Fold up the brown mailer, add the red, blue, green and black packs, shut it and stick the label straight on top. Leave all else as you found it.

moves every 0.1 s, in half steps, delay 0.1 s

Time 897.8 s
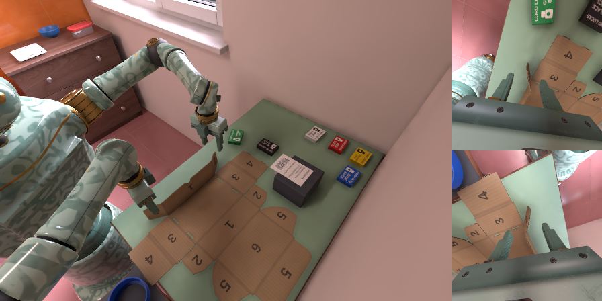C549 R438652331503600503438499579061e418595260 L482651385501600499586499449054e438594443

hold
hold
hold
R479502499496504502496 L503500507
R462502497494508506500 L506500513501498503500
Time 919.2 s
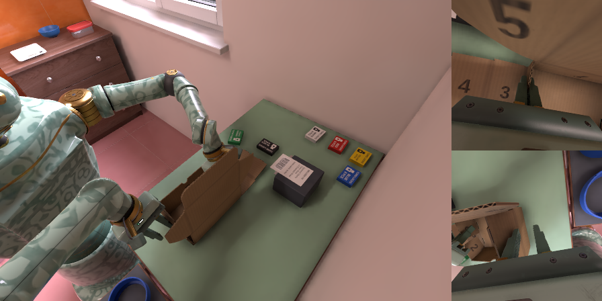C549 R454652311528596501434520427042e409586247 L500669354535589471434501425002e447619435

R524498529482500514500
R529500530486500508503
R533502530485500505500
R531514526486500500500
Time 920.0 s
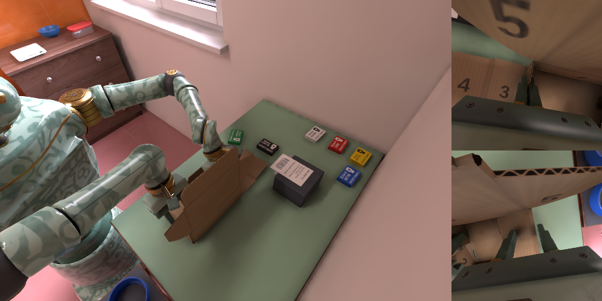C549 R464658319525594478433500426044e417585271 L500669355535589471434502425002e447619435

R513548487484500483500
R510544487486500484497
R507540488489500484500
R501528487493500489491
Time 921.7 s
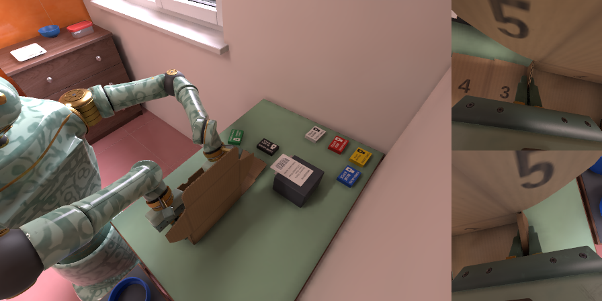C549 R465669313537587467433500426009e418588273 L500669355535589471434502425002e447619435

R499516502
R499522502
R499530502
R501532503
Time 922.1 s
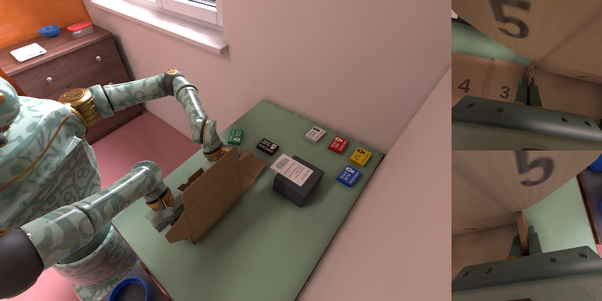C549 R464670313537586466433500426010e419589274 L500669355535589471434502425002e447619435

R502528501502498501503
R502528501
R502528501
R501526498
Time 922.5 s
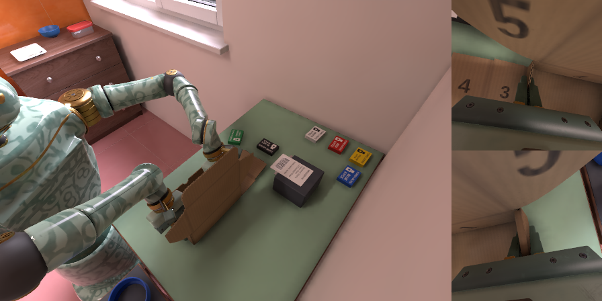C549 R464672314537588469433501426013e419590273 L500669355536589471434502425002e447619435

R502526497
R502526497
R502526497
R502528497
hold
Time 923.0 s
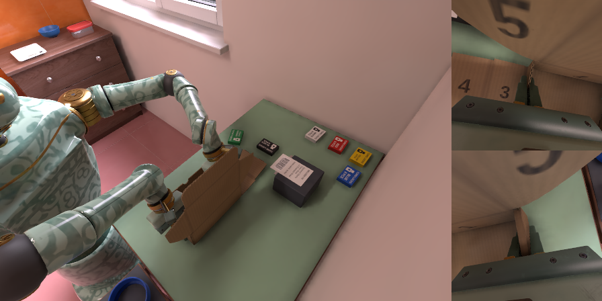C549 R464672314536588470433502426013e419591272 L500669355536589471434502425002e447619435

R503528495
R503530495
hold
R503502499500500500500 L503502499500500500500
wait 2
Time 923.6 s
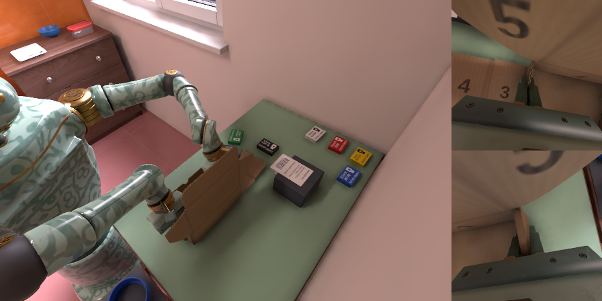C549 R464672315533590472433502426013e419591271 L500669355535589470434501424002e447619435

hold
hold
R504498498490500494500
R506490494486500492500 L500502500501500498522
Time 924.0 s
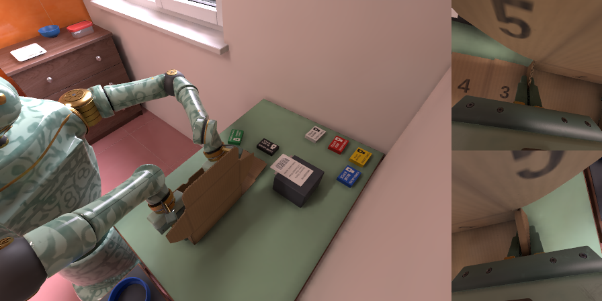C549 R465672314535589471433502426013e419590272 L500669355535589470435501424002e447619435

R506492494489500491500
hold
hold
L497496501
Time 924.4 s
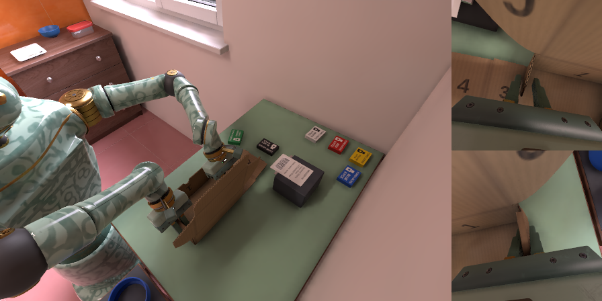C549 R466670314538586466433500426013e419589274 L500669355536589471435501424024e447619435

L491484506
L484472514497500498505
L478464524492500495500
L475464529486500492503
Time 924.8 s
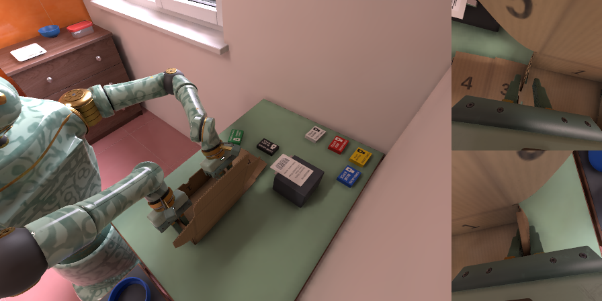C549 R466670314538586466433500426013e419589274 L498665356537588469435501424029e445617439

L475470529486500489500
L479480522486500492500
L488490511492500495500
hold
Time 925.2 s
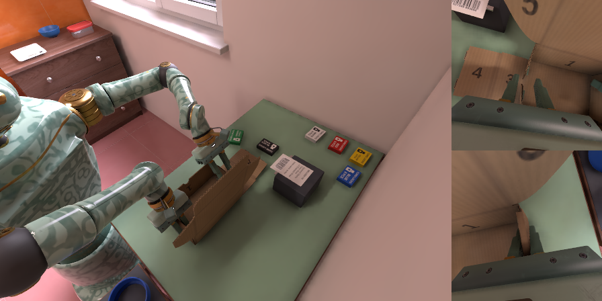C549 R466670314538586466433500426013e419589274 L493660362542582461435498424032e438618448

L500500500
hold
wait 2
L504514493502500501500
L511528486503500499497
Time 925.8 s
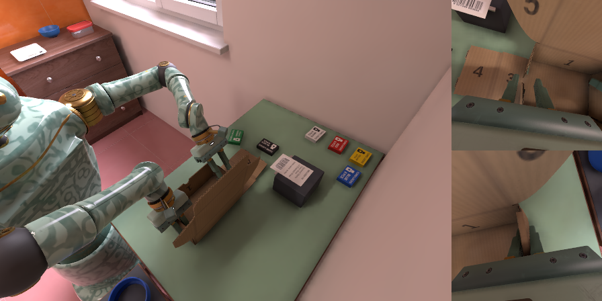C549 R466670314538586466433500426013e419589274 L493660362543581461435498424032e439618448

L512534484503500499500
L508530486503500499500
L505518492
hold
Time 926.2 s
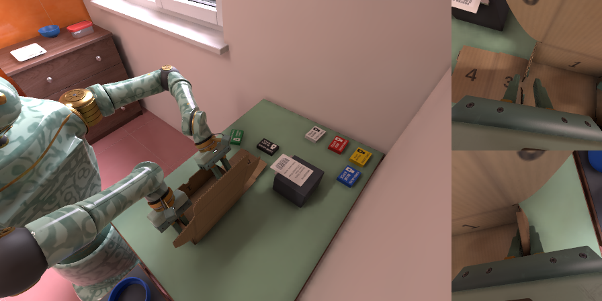C549 R466670314538586466433500426013e419589275 L496666359543582463434500425029e441621444

hold
L497498501500500500495
hold
L500498500500500500495
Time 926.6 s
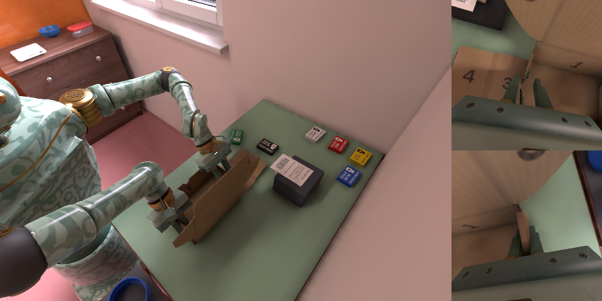C549 R466670314538586466433500426013e419589275 L496666359543582463434500424024e441621444

L500500500
L500500500500500500495
hold
L499498502500500500496
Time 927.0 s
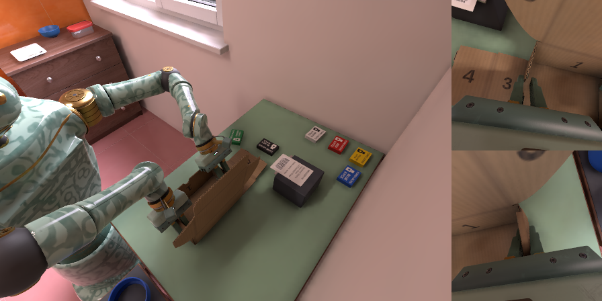C549 R466670314538586466433500426013e419589275 L496666359543582463434500424014e441621444

hold
L498498499500500500497
L498500499
L498500499500500500497
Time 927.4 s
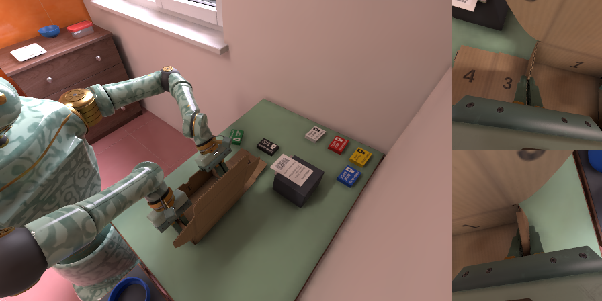C549 R466670314538586466433500426013e419589275 L496666359543582463434500424004e441621444

L500500500
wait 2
L498506499
L496512495500500500505
L495518497502500501500
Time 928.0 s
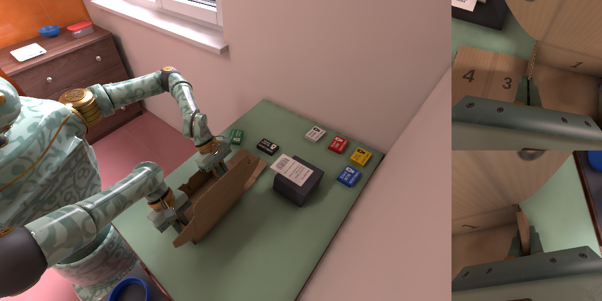C549 R466670314538586466433500426013e419589275 L496666359543582463435500424002e441621444

L495524497506500506500
L496530500508500510500
R498502499498500499496 L496532500509500512500
L496528500506502509500
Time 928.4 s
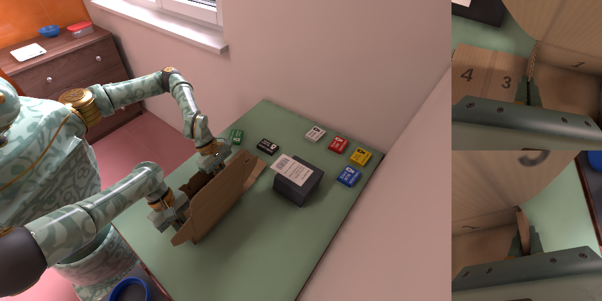C549 R465670313538586465433500426010e419589275 L495668358539586466435500424003e443620442

hold
hold
hold
R500508500500498500496 L497518498
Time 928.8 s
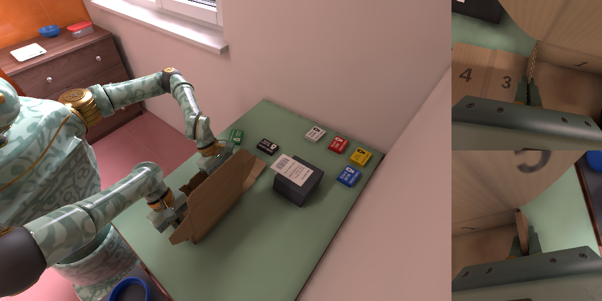C549 R465670313538586465433500426009e419589275 L495669358538586467434500425003e443620441

R498514499
R498520499
R498526499500498500509
R498532499
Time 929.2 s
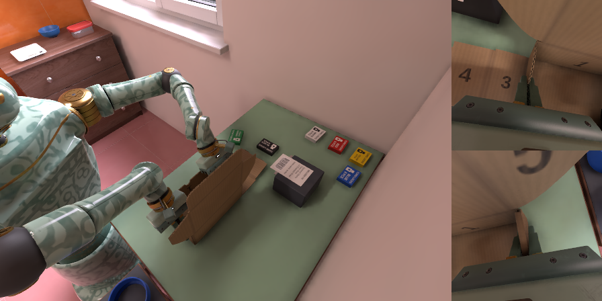C549 R465671313538586466433500426010e419589274 L495669358538586467434500425003e443621441

R499532497498498499510
R502530497495498497503
R502532497
R500532496
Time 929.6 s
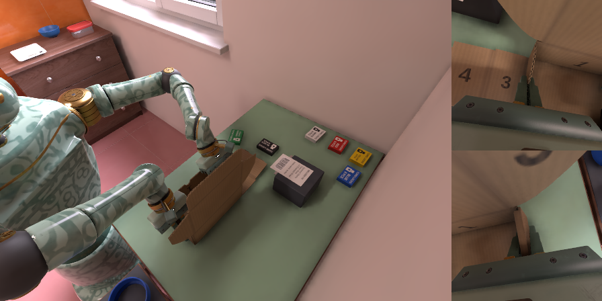C549 R465672314537587468433501426013e419590274 L495669358538586467434500425003e443621441

R501532494
R501534494
hold
R503502499500500500500 L503502499500500500500
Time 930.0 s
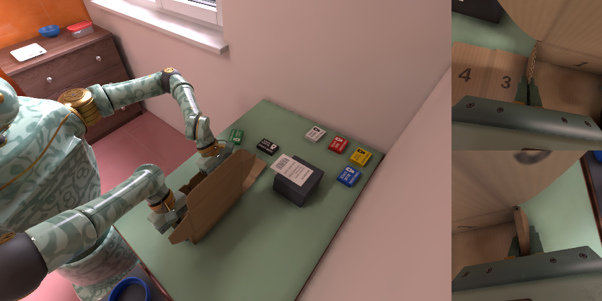C549 R465672314536588469433501426013e419591273 L495669358538586467434500425003e443621441

hold
hold
hold
hold
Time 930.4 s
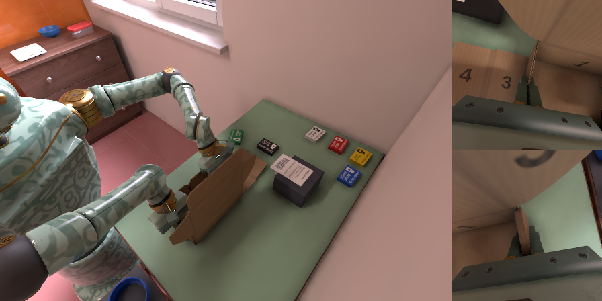C549 R465672314535589470433501426013e419590272 L496669359538586467434500425003e443621441

R499500497493500493496 L498502499500500500519
R499496494489498491500 L497500501
L491484506
R499500497495500497497 L487462513
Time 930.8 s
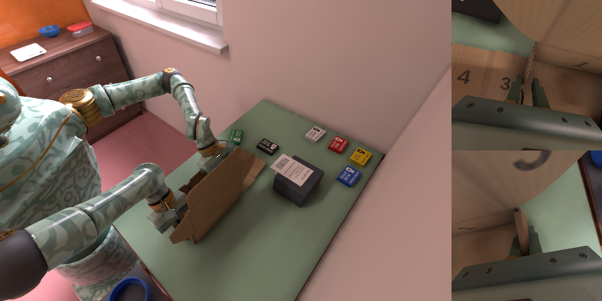C549 R465671314538586467434500425010e419589274 L495668359538586467434500425022e443620442

L488438516504500505500
R499502497498500496500 L494424517508500510500
R498502492505498492500 L507414511512500515500
R495502485513496487500 L521416511514500518500
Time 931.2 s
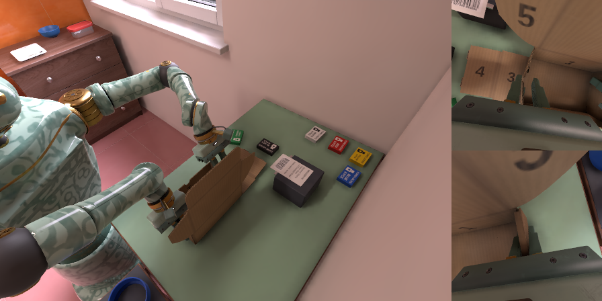C549 R465671313540586468434503425009e419589273 L494653362533590471434499424022e443612442

R491502473517494484500 L541434528508498521500
R490502468514492485500 L557456557499496525500
R492502479 L569480578492496528500
R496502491502496497500 L575496587492496528500
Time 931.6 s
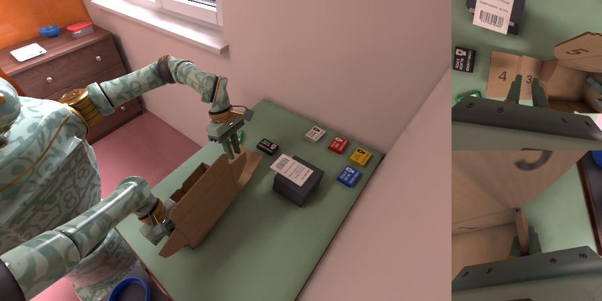C549 R464671309548585478438516423009e416588262 L505643372517594472437488423022e445607437

R500502496504498493500 L571526582496498521500
R498502496510498487500 L561552573500498514500
R498502496517500484500 L543556555504500509500
R498502496519500484500 L531544541503500507500
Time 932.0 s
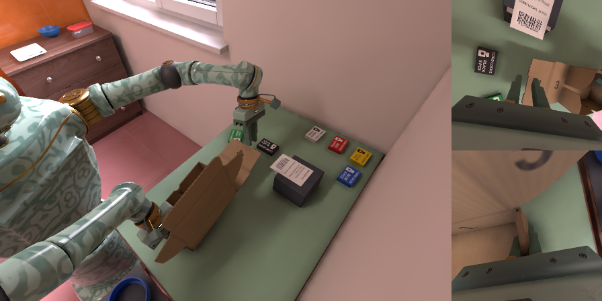C549 R463671308553583485439525425009e415589257 L517651387505595470439479423022e449610431

R498502496517500484500 L517524522
R498500496511500486500 L505510508
R497500498505500492500
hold
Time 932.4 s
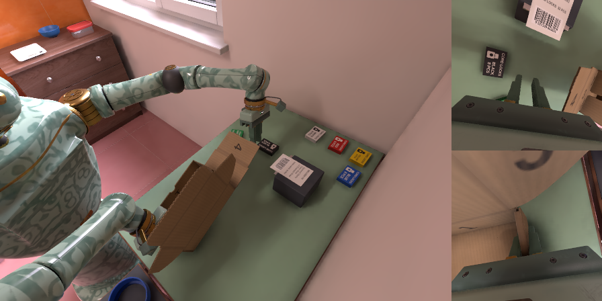C549 R463671308560580493441537428009e414592251 L520654390504596471440479423022e450611429

hold
hold
L488500485490500508500
L475500468481500516500
L466500456472500523500
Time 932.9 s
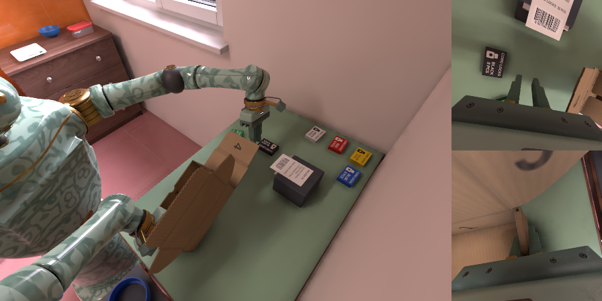C549 R463671308560580493441537428009e414592251 L518654388500594467441473424022e450612429

L462500451468502525500
R500502500493498503500 L464498452468502525500
R500502500487498506500 L465498454472500523500
R502504501481500512500 L465498457
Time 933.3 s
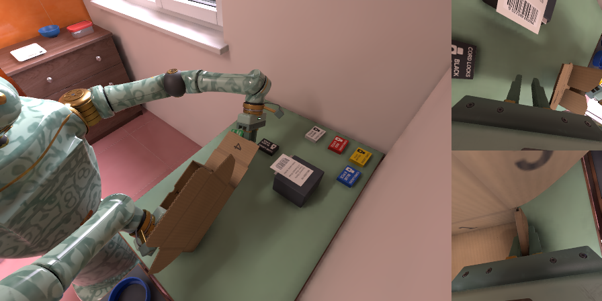C549 R463671308558581492441535427009e414591253 L511654378485584448447448433022e450616428

R502504501477500514500 L466500460499500502500
R503506502473500516500 L466500460510500492500
R503506502472502515500 L468498461517500484500
R503506502473502516500 L468496464524500480500
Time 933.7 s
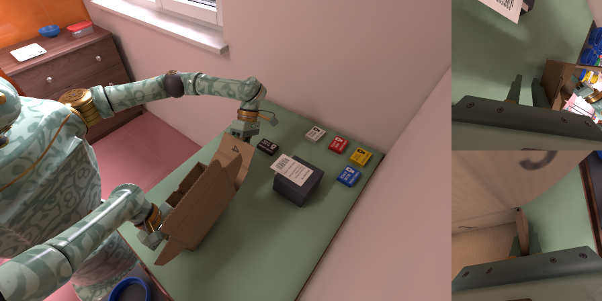C549 R464671308548585480438516423009e416588262 L504654370485584448447449432021e448616432

R503506502475500513500 L470494465531500477504
R503506502480500509500 L475496465535500475500
R502506501485502505500 L475498465537500471521
R502506501490502501500 L475498468529500476500
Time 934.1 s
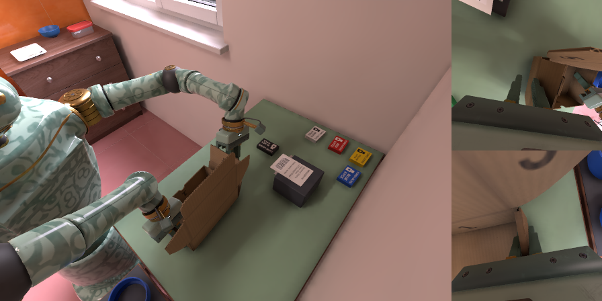C549 R464671309539587468438499422009e418587270 L498654363501595468440475424021e449612431

L474498470519500484522
L473502464511502490500
L472504461507502488500
L479516466504500486500
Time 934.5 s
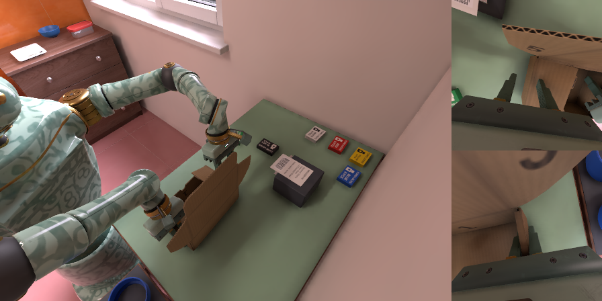C549 R464671309538586468438498422009e418587270 L493653356514597482438494422043e450609427

L487526471500500486500
L497536479492500486500
L507540485488500485500
L511544490486500484500
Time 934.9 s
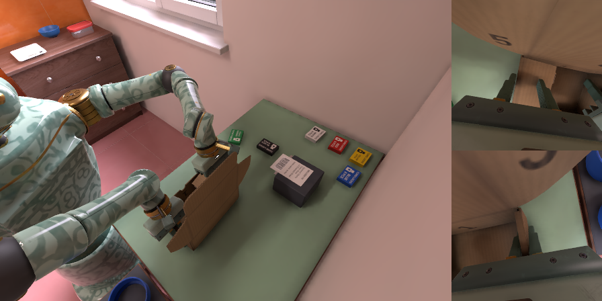C549 R464671309538586468438498422009e418587270 L491659351525595481438500421044e450613428

L512546489486500484500
L511546490486500484497
L511544493487502487500
L511534497489502491495
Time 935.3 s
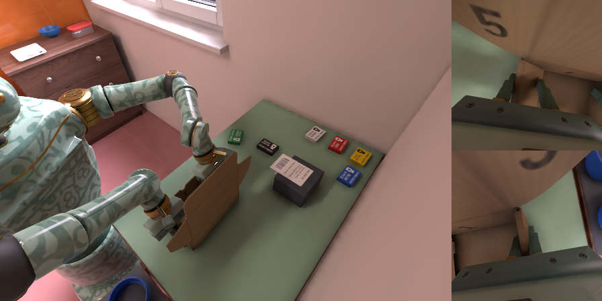C549 R464671309538586467437498422010e418587271 L494666349536589472438501421042e448620432

L514522504
L512512507498500499495
L513504510
L508498510500500500495
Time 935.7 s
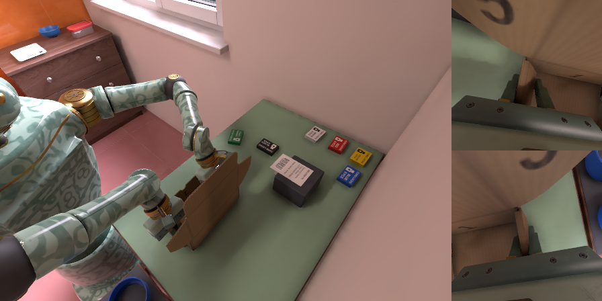C549 R464671309538586467437498422009e418587271 L496670350539587469438500422033e447623434

L505494508
R499506497494500501500 L506492506500500500495
hold
L502494504501500498495
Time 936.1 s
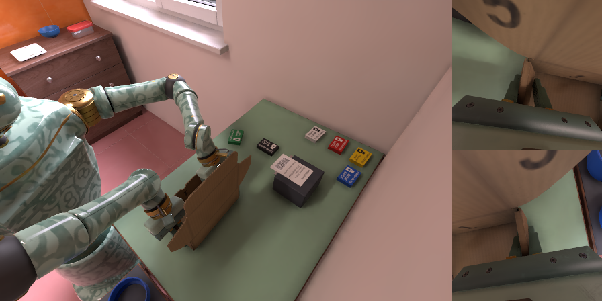C549 R464671310539586467438498422010e418587271 L497669350538587468438499422026e447622434

hold
L502496501501500498495
hold
L500498500501500498495
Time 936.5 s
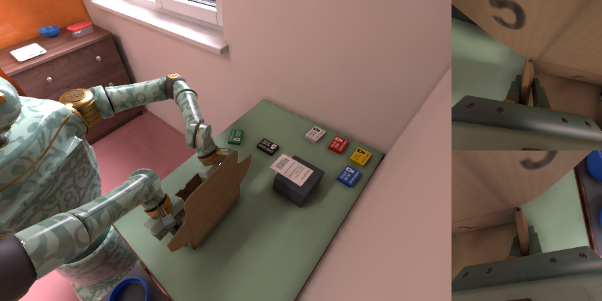C549 R464671310539586467438499422010e418587271 L497669351538587468438499422022e447622434

hold
hold
L498494499501500498495
L498490499
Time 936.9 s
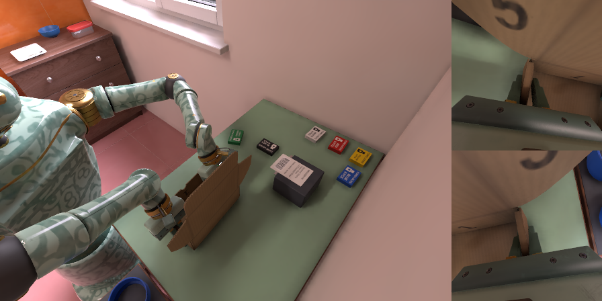C549 R464671309539586467438498422010e418587271 L497669351539587469438499421019e447622434

R498506496 L498490499
L498492499500500500495
L498496499500500500495
L497496498
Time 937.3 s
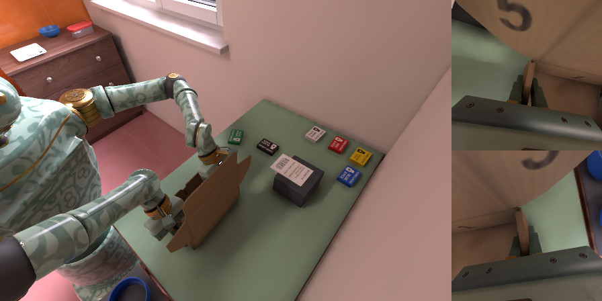C549 R464671309539586468438499422010e418587270 L498668351539587469438499421016e447622434

L497496498501502498495
hold
hold
L495492497500500500496
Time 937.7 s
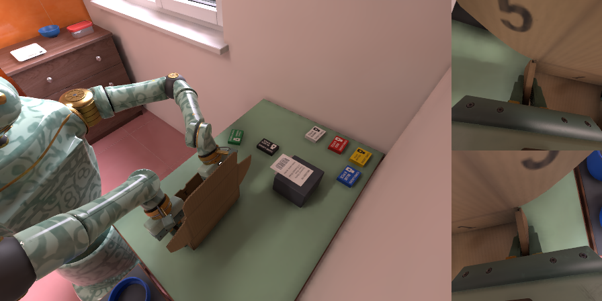C549 R464671309539586468438499422010e418587270 L498668351539587469438500421014e447622434

L495490497499500502496
L495490497499502502496
hold
L494492494498502499497
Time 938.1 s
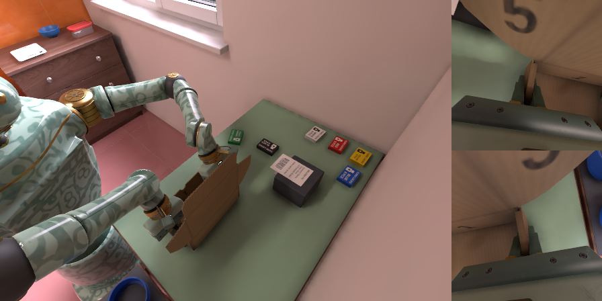C549 R464671309539586468438500422010e418587270 L498668352539587470438500421010e447621434

hold
hold
hold
L494510494
L494522494
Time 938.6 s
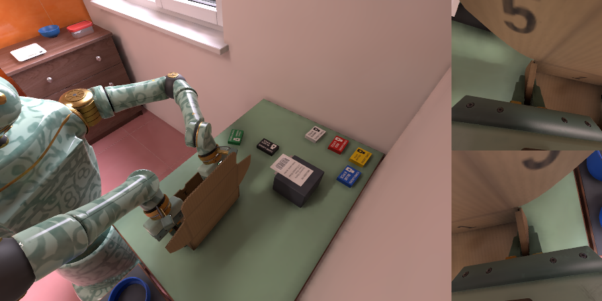C549 R464671309540586468438500422010e418587270 L498668351540587470438501421009e447622434

L493526496
L493524496499500502500
L493530496
L493536496
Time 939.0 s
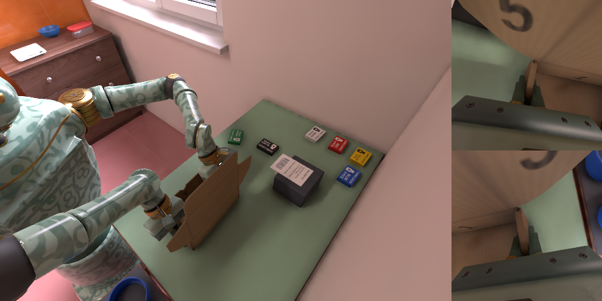C549 R464671309538586467437498422009e418587271 L498669351540586469438501421010e447623434

L493538496
L494538494499502502503
L496534495
L496532495499500502500
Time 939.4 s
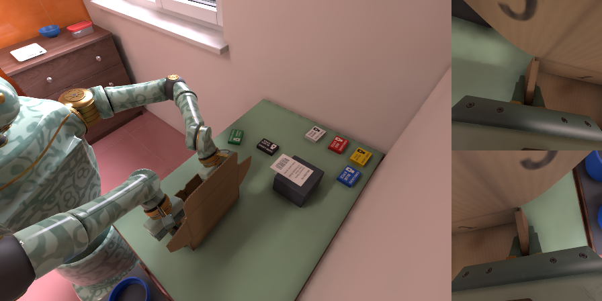C549 R464671309538586467437498422009e418587271 L497672351539587469438500422013e447624434

L498530496
L499530494
L499532494
hold
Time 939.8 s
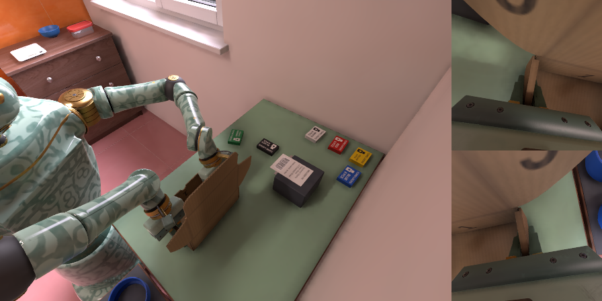C549 R464671309538586467437498422009e418587271 L497672351538587469438500422013e447624434

L499534494
hold
hold
L500536496
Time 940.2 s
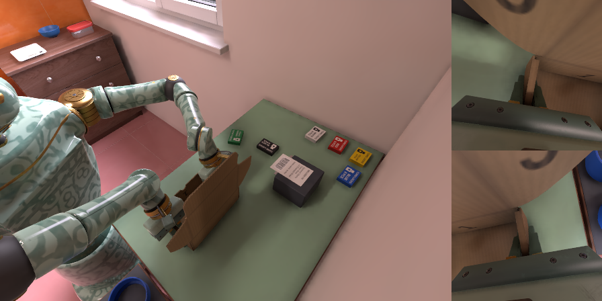C549 R464671309538586467437498422009e418587271 L497673351537588470438500422013e447624434

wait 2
L501538494
L501540494
hold
L501542494
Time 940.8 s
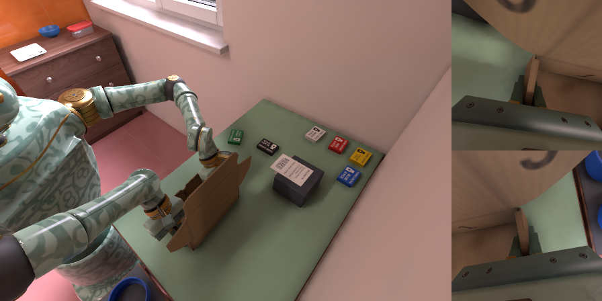C549 R464671309538586467437498422009e418588271 L497673352537588470438500422013e447624433

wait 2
R501502498496500500495 L501516494
R501500498496500500513 L501494494496498495509
L501490494
hold
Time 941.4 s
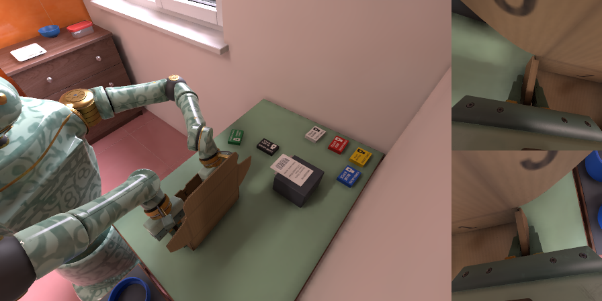C549 R464671309539586467437498422022e418587271 L497672351537588470438499422022e447624433

hold
R500498500497500501497 L500496500
R500476500 L500474500
R500448500498500499497 L500448500
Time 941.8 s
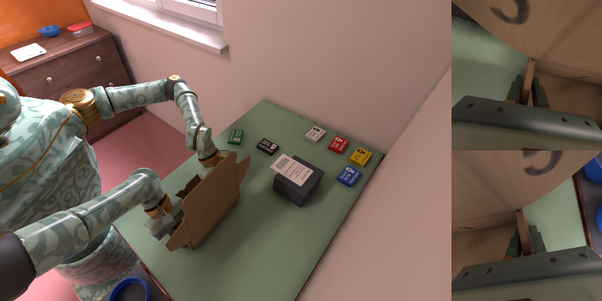C549 R464669309538586466438496422019e417586271 L497670351539587469438499421022e447623434

R495416497500500500500 L500420504501502498500
R488400493502500501500 L499408513502508501500
R471400479510500504500 L501414540505522503500
R448412463518500504500 L502434572510538506500
